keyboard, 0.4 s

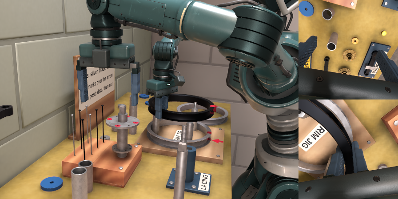R 53 326 928, 0 100 0, -67 1 -74, 15. L -83 190 636, 4 100 1, 97 -3 -24, 110. Base. Camera 456, 1 29 96, 100 -4 0

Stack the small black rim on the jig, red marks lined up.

R> f44 x15
